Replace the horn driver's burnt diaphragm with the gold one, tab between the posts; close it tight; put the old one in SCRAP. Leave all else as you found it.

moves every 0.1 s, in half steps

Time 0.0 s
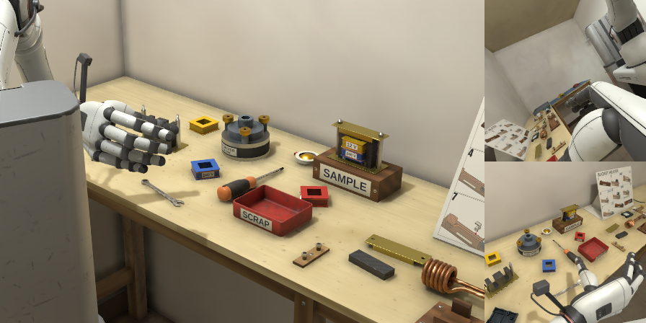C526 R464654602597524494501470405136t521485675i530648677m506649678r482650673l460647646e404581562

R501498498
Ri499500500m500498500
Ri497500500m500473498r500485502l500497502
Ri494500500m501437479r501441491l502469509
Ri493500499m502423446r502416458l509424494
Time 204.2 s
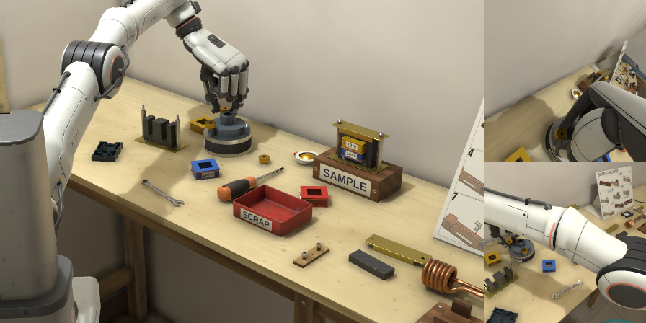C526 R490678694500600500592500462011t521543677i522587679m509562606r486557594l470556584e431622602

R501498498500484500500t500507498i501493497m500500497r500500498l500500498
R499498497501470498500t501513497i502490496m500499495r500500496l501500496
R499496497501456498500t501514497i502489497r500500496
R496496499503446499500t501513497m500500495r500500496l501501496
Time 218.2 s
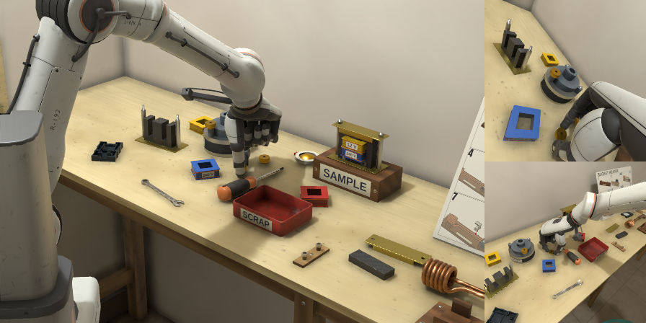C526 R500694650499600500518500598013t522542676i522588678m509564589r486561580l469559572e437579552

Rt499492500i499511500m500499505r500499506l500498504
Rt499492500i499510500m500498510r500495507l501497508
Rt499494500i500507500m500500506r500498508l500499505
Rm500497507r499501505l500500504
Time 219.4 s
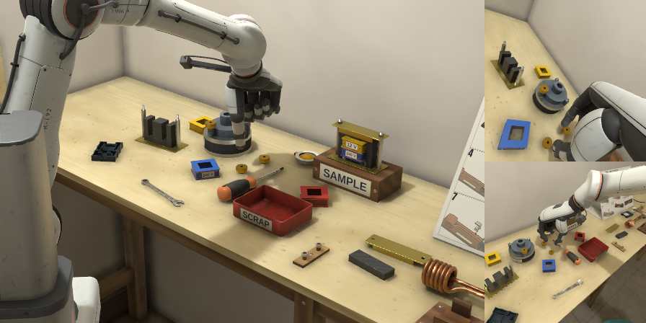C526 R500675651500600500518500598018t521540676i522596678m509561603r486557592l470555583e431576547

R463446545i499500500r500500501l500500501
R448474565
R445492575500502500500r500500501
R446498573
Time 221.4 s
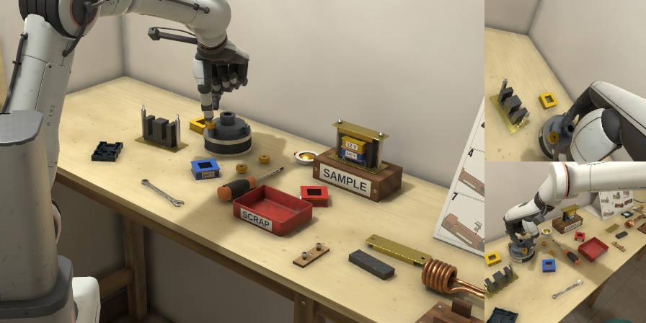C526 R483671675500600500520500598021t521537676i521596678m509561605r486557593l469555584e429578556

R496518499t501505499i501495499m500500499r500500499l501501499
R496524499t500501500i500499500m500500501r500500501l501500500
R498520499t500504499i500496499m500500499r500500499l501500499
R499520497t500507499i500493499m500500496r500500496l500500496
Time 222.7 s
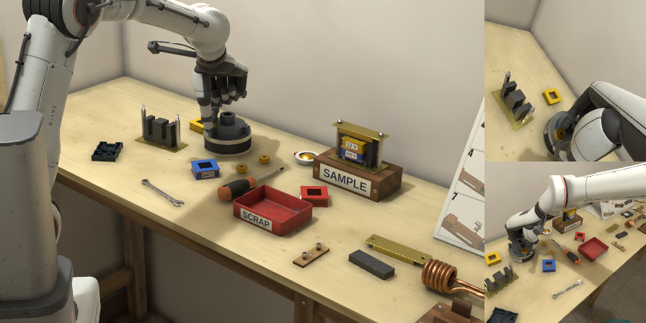C526 R482678675500600500520500598012t521542676i522590678m509561605r486557594l470555585e430579558

Ri501494500
R501498498500498500500t500503500i500498499
R499498497500496500500t500502499i500495498
R499498497500484500500t500507498i501491497m500500497r500501497l501501497
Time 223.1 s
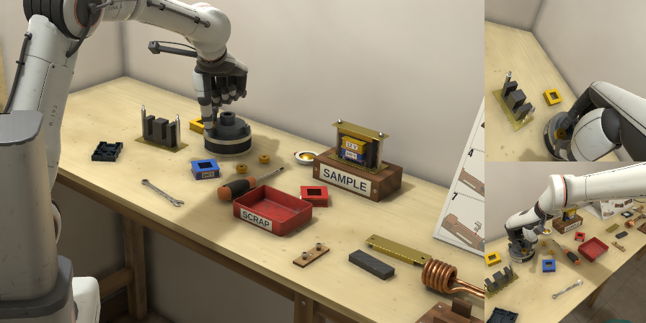C526 R482678675500600500518500598010t522544677i522588678m509562605r486557594l470555585e430579558

R501498498500468500500t501511497i502487496m500499495r500500496l501501496
R501498498500452500500i502487496r500500496
R501498498500442500500m500500495r499500496l501501496
R501498498500436500500m500500495r499500496
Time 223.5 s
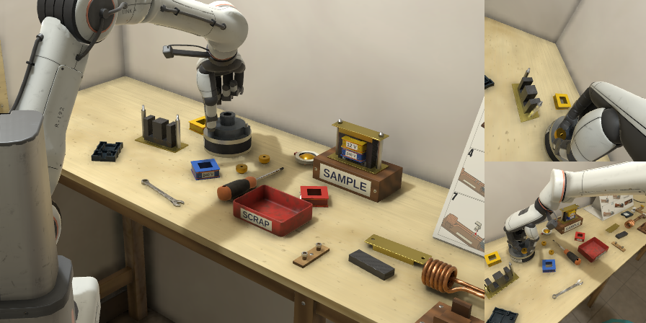C526 R482678675501600500485500599008t522545676i522586678m509561600r486557589l470557580e436583562

R501498496500432500500r500500496l501501497
R499498496499428502500m500500496r500501496l500501497
R501498496499426502500t499510497m500500496r500501496l500500497
R501498496497428501500m500500496r500501496l500501497
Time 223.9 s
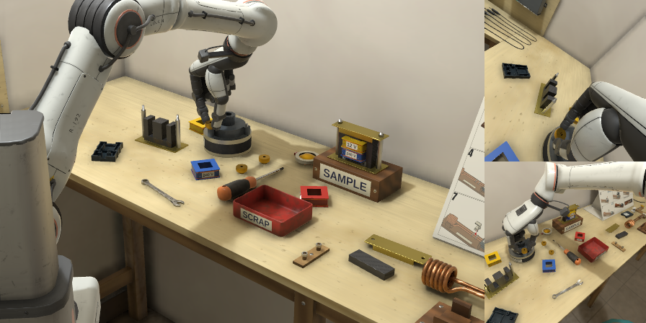C526 R482678675501600501436500577008t523545676i522586678m509562595r486558584l470558576e445592571

R501498496497428501500m500500496r500501496l500501497
R501500498497434501500
R501500498497440501500m500501497r499502498l500501498
R499498496497454501500
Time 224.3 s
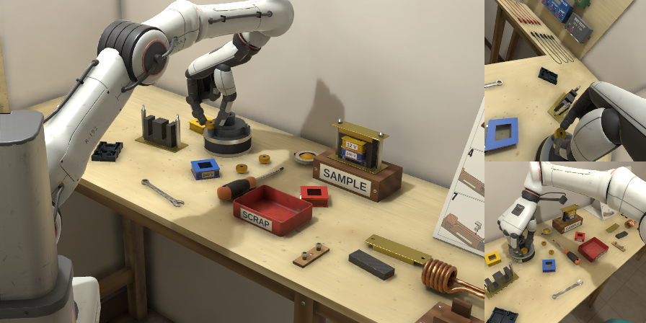C526 R482678675500600501407500536008t523546676i522587678m509562591r486559580l469559573e453609584

R499500496496466501500m500502498r499502499
R501500498496480499500
hold
R499498496
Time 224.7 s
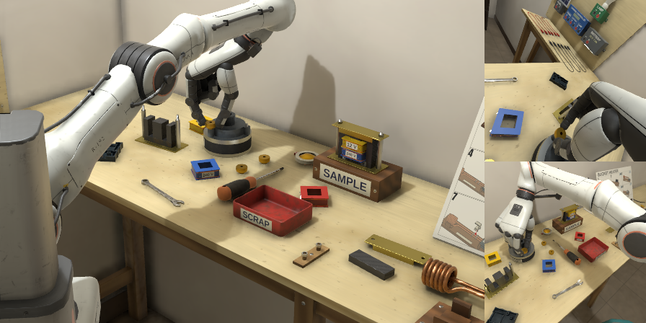C526 R482678675500600501402500521009t522546676i522587678m509564589r485560580l469560572e456619589

hold
Rt499508498i502488497
R501498496500504500500t500504499i501495499
R501498498500512500500t501500500i500501500
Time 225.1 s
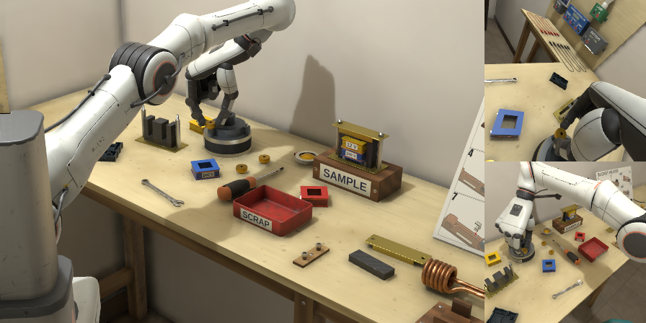C526 R482678675500600500402500522009t522545676i522587678m509564589r485560580l469560572e456618589

R501498498500530500500t501499500
R501496498500548500500t500498500i499501500
R499494496500560500500t500498500i499502500
R499494496503568499500t500496500i500503500
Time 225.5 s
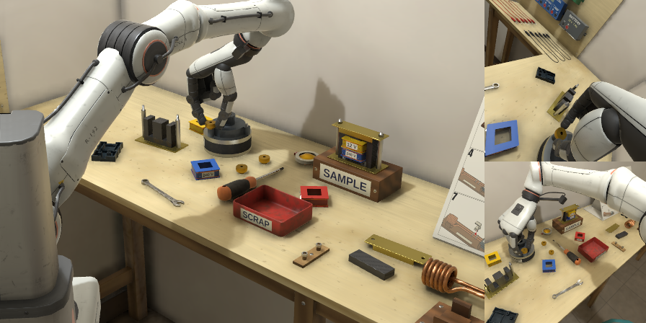C526 R482678675499600498414500552012t522543676i521590678m509564589r485560580l469560572e452605581

R499494497503574499500t500498500i500503499
R499494497504576499500i500503499m500500503r500499502l500499502
R499496497504576499500t500499500i500502500m500498507r500499505l501497504
R499496497503578499500m500496508r501499505l500497508
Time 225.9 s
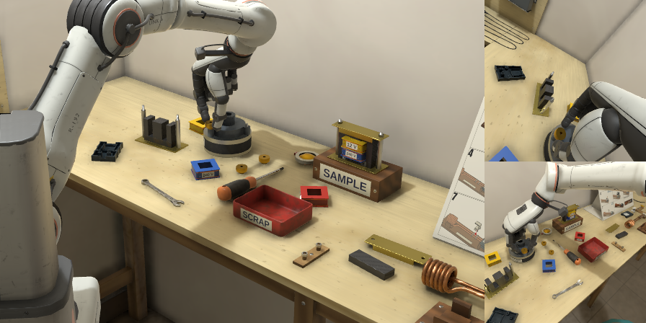C526 R483678675499600499455501589016t522541676i522594678m509563592r486559582l469558574e442589568

R497496497503576497500t499498500m500500507r501498509l500499505
R497496497503568497500m499501506r500498507l501500503
R497494497503560497500m499501506r499499507l501500502
R499498497501546496500t500499501m500500503r499500503l501500502
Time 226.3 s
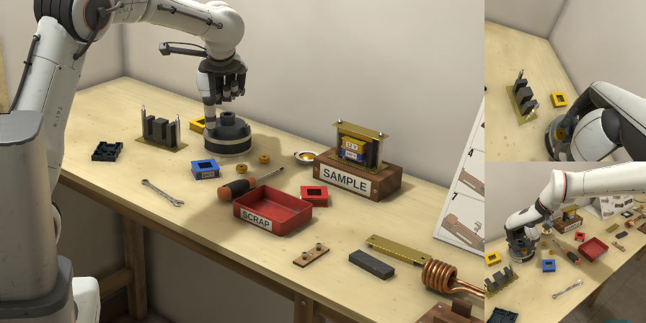C526 R483678675499600499506501600018t521539676i522595678m509562600r486557591l469557580e433580559

R498500499501530498500m500500503r500500503l500500502
R498500499501516498500m500500503l500500502
Rl500500502
Rm500500502
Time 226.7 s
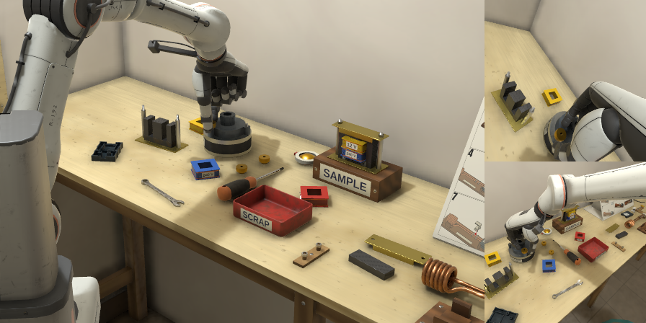C526 R482678675500600500520500598018t521539677i522594678m509562604r486557594l469557583e430579558

Rl501499501
Rt500504500i500497500m500500501l501499502
Rt500506500i500495500l501499501
R499498497t500506500i500495500
Rt500505500i500494500
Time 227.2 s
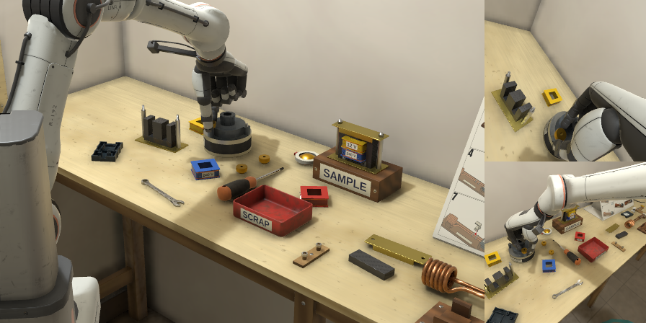C526 R482678675500600500520500598011t521543677i522590678m509561605r486557594l470556584e430579558

R499498497500498500500t500500499i500494500
Ri500494500
R501498498500496500500t500505499i500496499r500500499
R501500498500484500500t501510498i501492497m500500497r500501496l500500497
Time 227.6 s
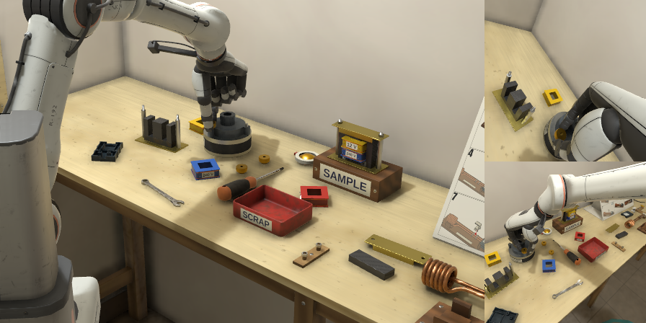C526 R482678675500600500518500598009t521544676i522587679m509562605r486557594l470556584e430579558

R499500496500468500500t501515497i502488496m500499495r500500496l501500496
R499498497500454500500i502488496m500500495r500500496l501501496
R501498498500442500500i502487496m500500495r500500496l501501496
R500500500499434502500m500500495r500500496
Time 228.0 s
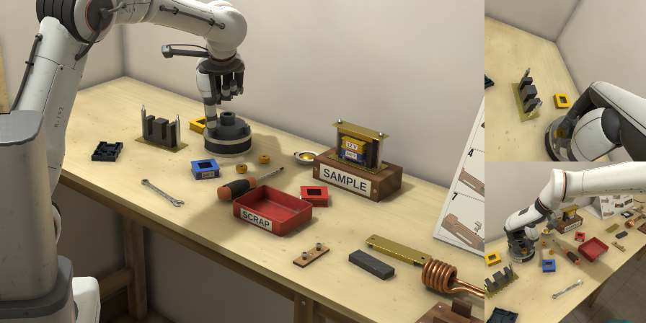C526 R482678675501600500485501599007t522546677i522587678m509562600r486557589l470556580e435582562

R500500500499430502500r500501496l500501497
R501500498499428502500m500500496r500501496l500501497
R501500498499428502500m500500496r500501496l500501497
R501500498499428502500
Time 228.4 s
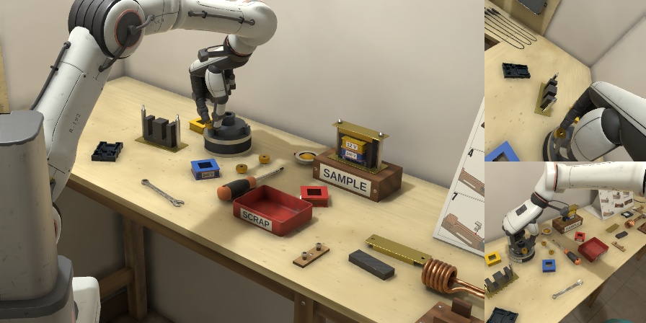C526 R482678675501600500436501577007t522546677i522587678m509562594r486558584l470558576e445592572

R499500497499428502500m500500496r499501497l500501497
R499500497497432501500
R499500497497440501500m500501497r499502498l500501498
R499500497497452501500
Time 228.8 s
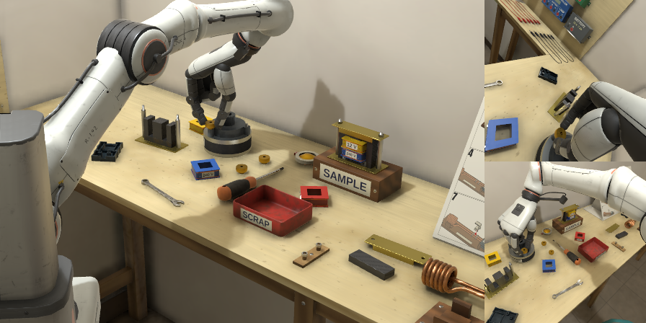C526 R482678675501600502407500537007t522546677i522587678m510562590r486559581l469559573e453609584

R499500497496466501500t499512497m500502498r500502498
R499500497496480501500
hold
R499500497
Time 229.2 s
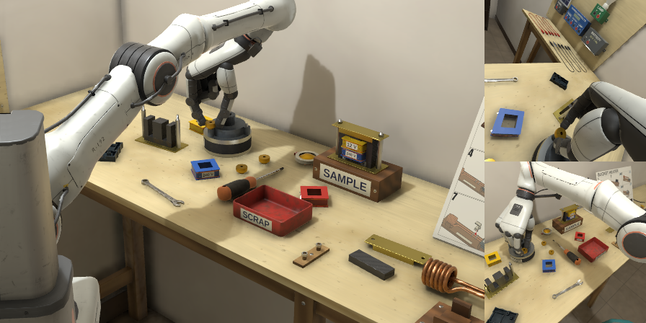C526 R482678675500600501402500520008t522546677i522587678m510564589r486561579l469559572e456619589

hold
Rt500511497i502488496
R499500497500506500500t500505499i501494499
R501500498500514500500t501500500i500501500
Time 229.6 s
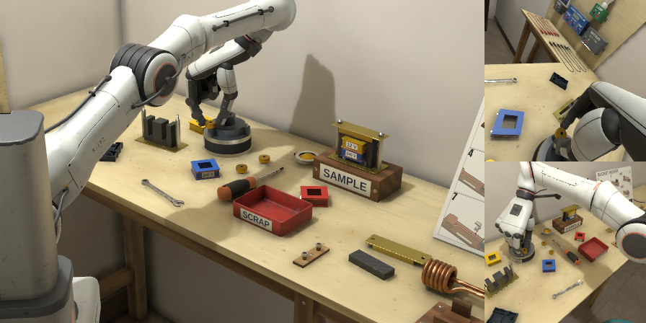C526 R482678675500600500402500522008t521546677i522588678m510564589r486561579l469559572e456618589

R501498498500528500500t500499500
R501498498500546500500t500498500i499501500
R499494497502560501500t500498500i499502500
R499492497504568499500t500496500i499503500
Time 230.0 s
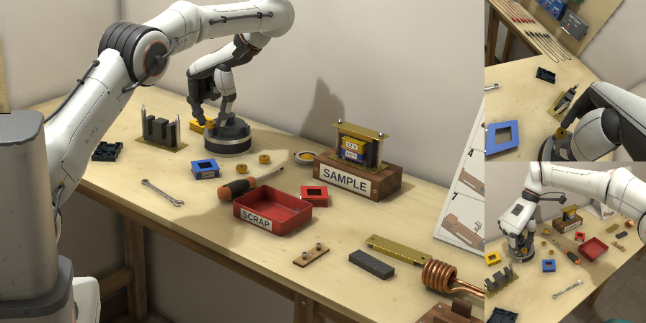C526 R482678675499600498414500551012t521544677i521590679m510564589r486561579l469559572e452605581

R499492497504574499500t501495500i500505499m500498507r500500504l501498505
R499494497503576499500t500496500i500503500m500499506r500498505l500498505
R499494496503578499500i500502500m499498511r500497510l501497509
R497494497505578497500t500499500m499500506r500499506
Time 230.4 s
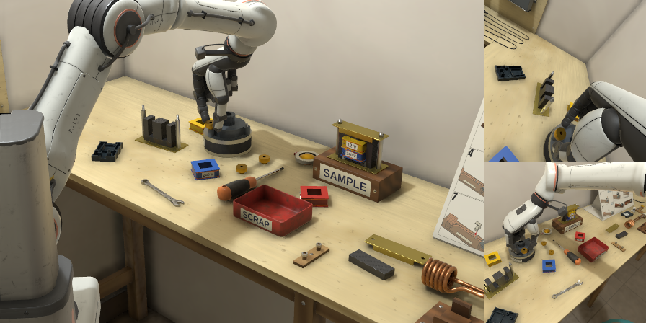C526 R483678675499600498455501589018t521539677i521595679m509562596r486559585l469557578e442589568

R497494497503574497500m499501506r500500505l500500504
R497494497503566497500m500501505r500500503l501500503
R499496497503560497500m500500503r500500503
R497498497503546497500m500500503l501500502
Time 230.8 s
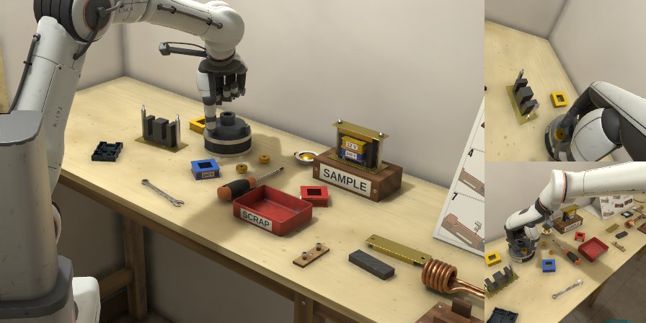C526 R483678675499600499506501600019t521539677i521595679m509562603r486558591l470556583e433580559

R496498499503530499500m500500503r500499502l500500501
R498498499501516498500
hold
hold
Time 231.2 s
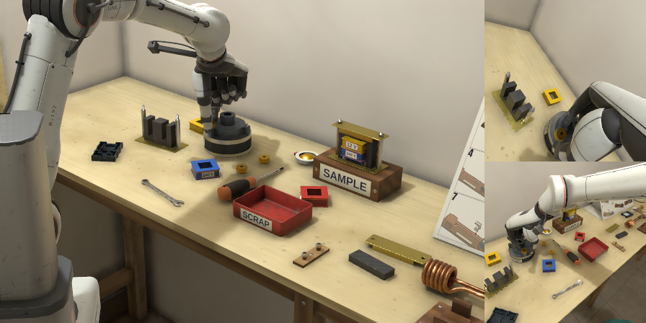C526 R482678675499600500520500598018t521539677i521595679m509562605r486557593l470555584e430579558

hold
Rt500506500i500493500
hold
R499498497500498500500i500493500
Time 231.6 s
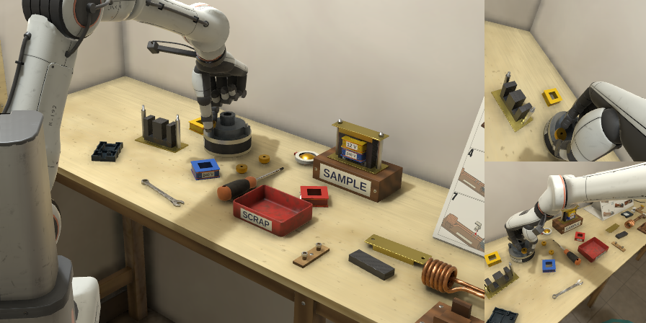C526 R482678675500600500520500598011t521544677i522589679m509562606r486557593l470555584e430579558

Rt500505500i501493500
R501498498500498500500t500501499i500497499
R501498498500496500500t500505499i501493498m500500499r500500499l501500499
R499500497500484500500t501510497i502489496m500499495r500500496l501501496
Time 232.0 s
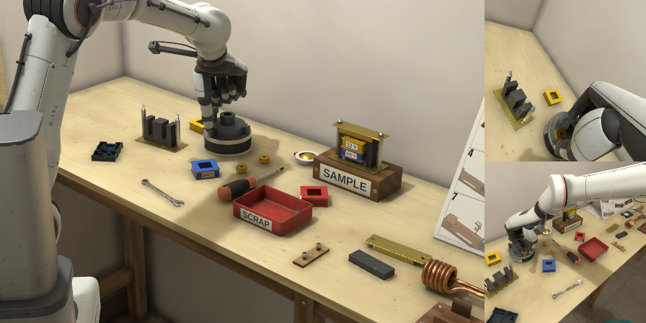C526 R482678675500600500516500599009t522545677i522587679m509562605r486557593l470556584e430579558

R499498497500468500500t501513497i502486496
R501498498500454500500m500500495r500500496l501501496
R501498498500444500500i502487496m500500495r500500496l501501497
R501498498500434500500r500500496l501501497
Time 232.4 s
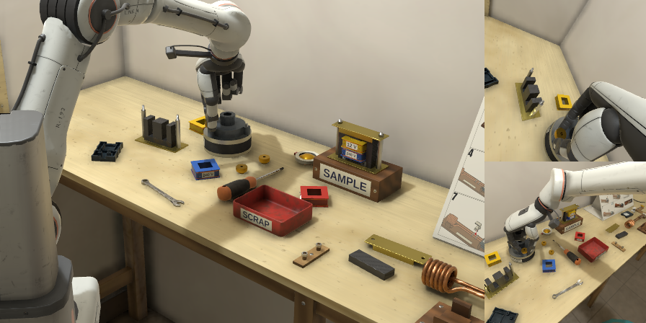C526 R482678675501600500479500598008t522546677i522587678m509562598r486557587l470557579e435582562

R501498498499430502500m500500496r500501496l500501497
R501498498499428502500m500500496r500501496l500500497
R501498498499428502500t500512496m500500496r499501496l500501497
R501498498499428502500m500500496r499501496l500501497
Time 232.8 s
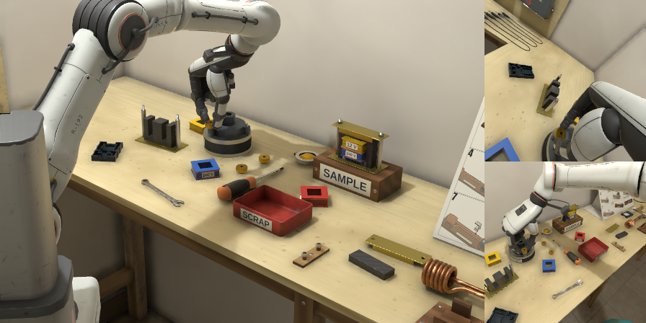C526 R482678675501600501431500572008t522545677i522587678m509562594r486558582l470558575e445592572

R501500498497428501500m500500496l500501497
R501500498497434501500
R499498497497442501500m500501497r500502499l500501499
R499498497496454501500
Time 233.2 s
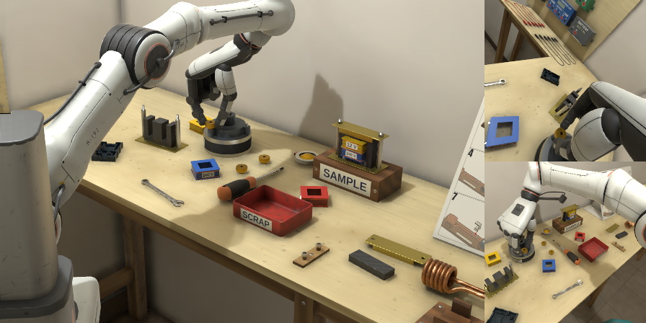C526 R482678675500600502406500533008t522546676i522587678m510563589r486560580l469559572e453609584

R499500497496464499500
R499500497498480499500
hold
hold
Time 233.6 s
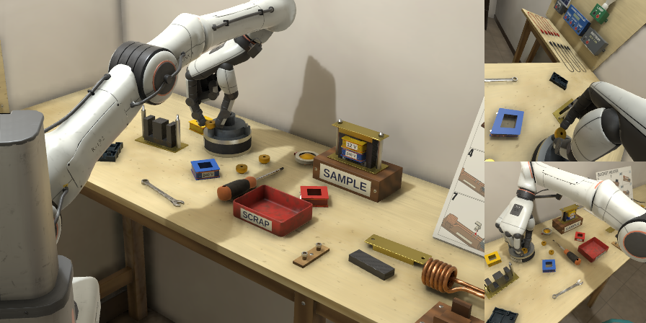C526 R482678675500600501402500521008t522546676i522587678m510563589r486560580l469560572e456618589

hold
R501498496498506499500t500507498i501491497r500501499
R501498496498516499500t500502500i500498500r500500499
R501498498500536500500t500499500i500501500r500499500
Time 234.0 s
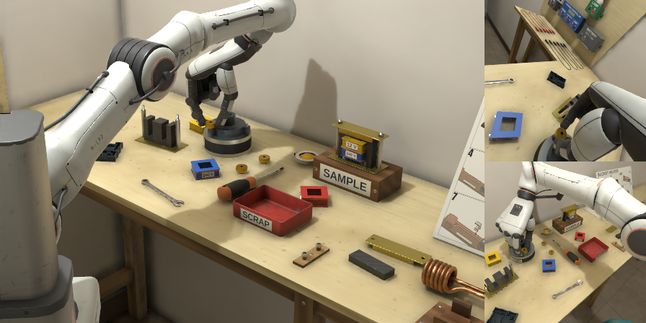C526 R482678675500600500404500529009t521545676i522588679m510563589r486561579l469560572e455616588

R501496498500552500500t501498500i500501500r500499500
R499494496502562501500t501498500i500502500
R499494497503570499500t501497500i500502500r500501500
R499492497503576499500t500495500i500505499m500500503r500499502l500499502
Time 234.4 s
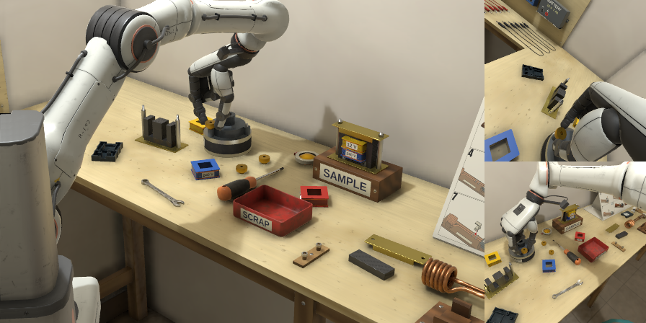C526 R483678675499600498429501571013t522542676i522591679m510563589r486560580l469560572e449599577

R499494497504578499500t499496500m500498510r500499505l501497507
R499496496505578497500m500499507r500496506l500498505
R497496497503578497500m500497507r500498509l501498507
R495494496503572499500i500499500m499500507l501499506
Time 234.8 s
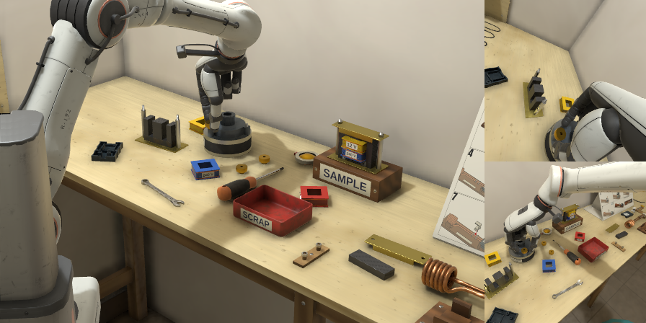C526 R482678675499600499480501598017t521539676i522595678m510560598r486556589l469556580e439585564

R497494497503566499500l501499505
R499496497503556497500m499502505r500500503
R499498497503542497500i499499500m500501503r500500503l500499502
R496500499501526496500
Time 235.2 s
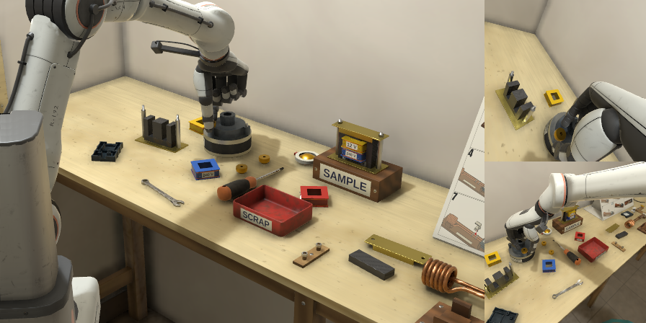C526 R483678675499600500517500599018t521539676i522595678m509562604r486557593l469555584e431580558

R498500499501512498500
Rl501500500
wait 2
Rt500504500i500496500
R499498497
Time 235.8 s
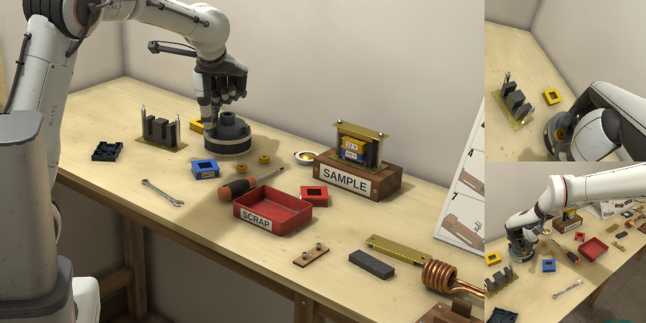C526 R482678675500600500520500598017t521540676i521594678m509562605r486557594l470555585e430579558

Rt500504500i500495500
R499498497500498500500t500503500i500495500
Rt500503500i501495500
R499498497500496500500t500503500i501495500
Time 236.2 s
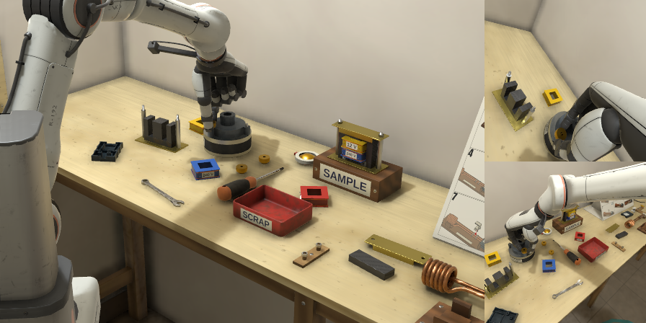C526 R482678675500600500519500598010t522544677i522588678m509562605r486557594l470555585e430579558

R499498497500482500500t500502499i500497499
R501498498500468500500t501506498i501493497m500500497r499501497l500501497
R501498498500454500500t501510497i502488496m500499495r500500496l501500496
R501498498500442500500t501511497m500500495r500500496l501501496
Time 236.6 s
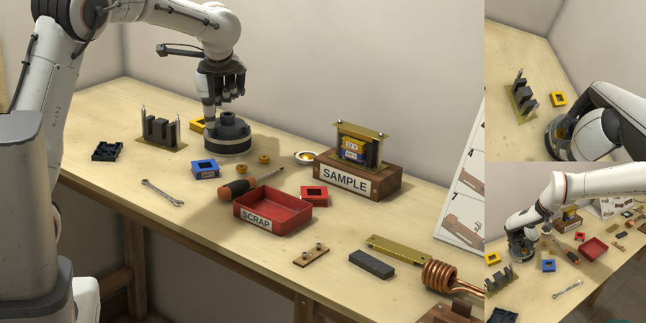C526 R482678675501600500497500600008t522545676i522587678m509562603r486557591l470556582e434581560

R498498499500434500500m500500495r500500496l501501496
R499498497500432500500m500500495r500500496l501501496
R501498498499430502500t500510497r500500496
R501498498499428502500m500500496r500501496l500501497
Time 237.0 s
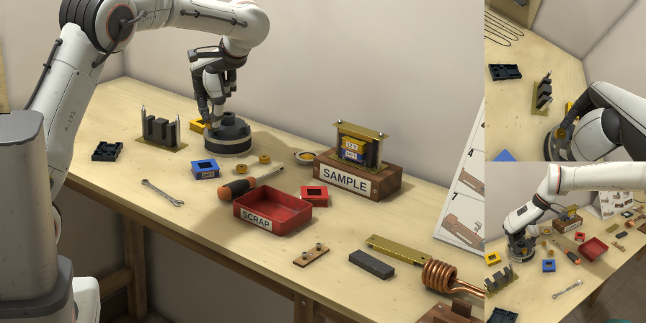C526 R482678675501600500448500585008t522545676i522587678m509562596r486557586l471557578e443589569

R499498497497428501500m500500496r499501496l500501497
R499498497497428501500
R499498497497434501500m500501496r499501497l500501497
R499498497497442501500
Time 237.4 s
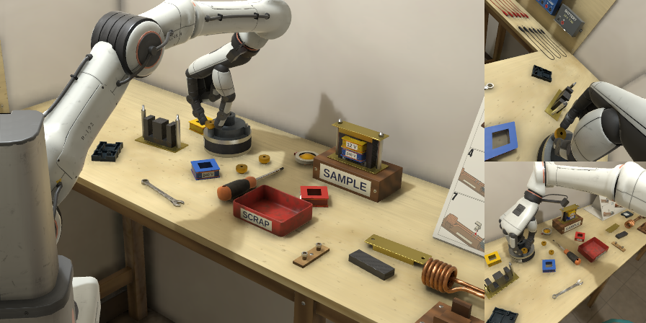C526 R482678675501600502412500547008t522545676i522587678m509562592r486558582l470558574e452604581

R499498497496452501500
R499500497496464501500m500501498r500502498l500501499
R499500497496480501500
hold
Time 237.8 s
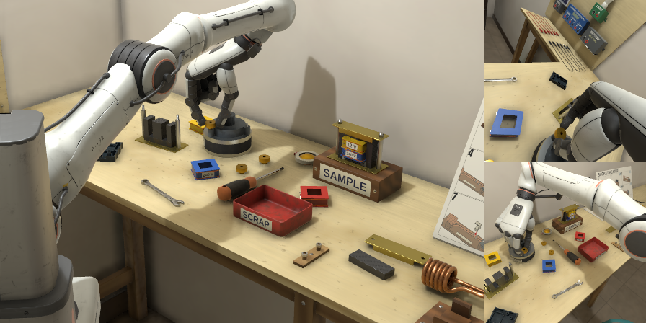C526 R482678675500600501402500521009t522545676i522587678m509564589r486560580l469559573e456618589

Rr500502499
hold
R499498497500500500500t501509498i501490497
R499498497500504500500t500504499i500495499r500499500
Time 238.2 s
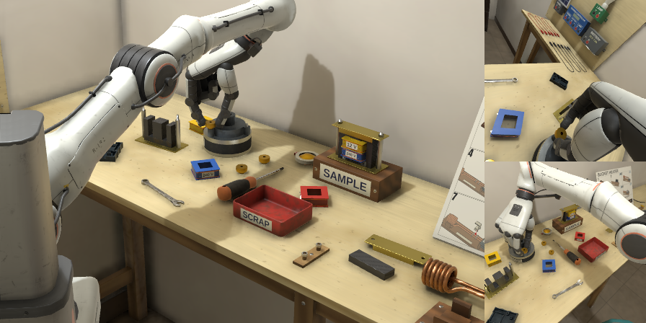C526 R482678675500600500402500521009t522545676i522587678m509564589r486561579l469560572e456620590

R499498496500512500500t501500500i500501500
R501498496500530500500t500499500
R501496498501548498500t500498500i500502500
R499494497503560499500t500497500i500502500
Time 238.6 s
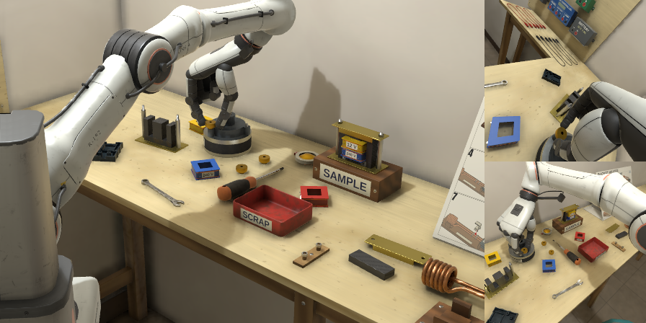C526 R482678675500600499409500541011t522544676i522589678m509564589r486560579l469560572e453609584

R499492497503568499500i500502500
R499494497503574499500
R499494497504578499500i500502500m500500501r500500501l500500501
R499494497504578499500t500499500m500500503r500497504l500500504
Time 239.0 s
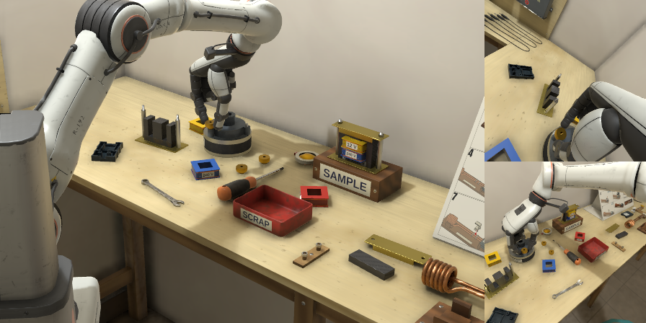C526 R482678675499600498443501582015t521542676i522592678m509564589r486560580l469560573e445592571

R499494497504576499500t500498501i499502500m500497510r500498509l501497507
R497496497503574497500m500499508r500499507l502495506
R497496495503568497500r500499504l501497506
R497496497503558497500t500499500m499500503r500500503l501499505
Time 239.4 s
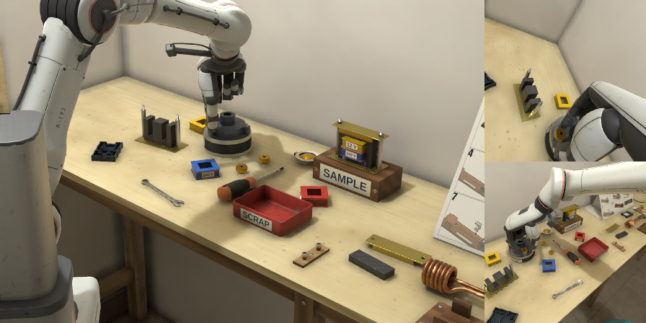C526 R482678675499600499494501600017t521540677i521594678m510562597r486558588l470555580e434582561

R498498499503546497500m499500503r500500503
R498500499503532499500r500500503
R498498499501516498500m500500503r500500503l500500501
Rm500500503r499500503l500500501
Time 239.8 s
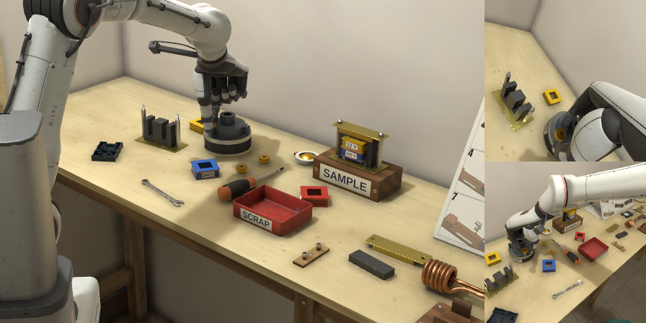C526 R482678675499600500520500598018t521539677i521594678m509561600r486557592l470555584e430579558

Rm500500503
R499498497m500500503
Rt500503500i500497500m500501503
Rt500505500i500495500
